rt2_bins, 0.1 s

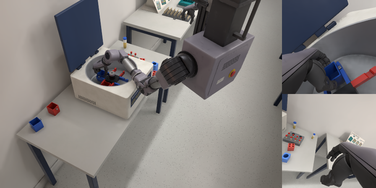R 504 -400 400, 0 -1 -100, 100 -1 0, 53, tips 15 13 124, 24 81 125, 5 81 125, -11 40 66, -27 38 59. L 654 245 133, 0 1 -100, -91 -42 0, 45, tips 15 -15 124, 23 -75 125, 5 -75 126, -12 -43 56, -28 -41 51. Base. Camera -453 833 1183, 53 -46 -71, -63 -78 4

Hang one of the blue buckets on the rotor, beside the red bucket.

0 128 128 128 128 128 128 115 128 128 128 128 128 128 128 128 128 128 128 128 128 128 128 128 128 128 128 128 128 176 128 128 128 128 128 128 128 128 128 128 128 128 128 128 128 128 128 128
